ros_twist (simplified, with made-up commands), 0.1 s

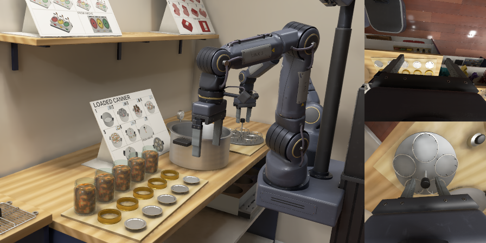R 449 -441 108, 0 0 -100, 52 86 0, 52. L 182 567 282, 0 0 -100, 0 100 0, 110. Base. Camera -241 1505 613, 46 -85 -25, -87 -49 7

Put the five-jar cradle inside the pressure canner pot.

right_twist: {linear: {x: -0.003, y: 0.001, z: -0.005}, angular: {x: 0.00, y: 0.00, z: 0.00}}
right_gripper: {position: 0.014}
left_twist: {linear: {x: 0.000, y: 0.000, z: 0.000}, angular: {x: 0.00, y: 0.00, z: 0.00}}
left_gripper: {position: 0.110}
cmd_vel: {linear: {x: 0.000, y: 0.000}, angular: {z: 0.00}}
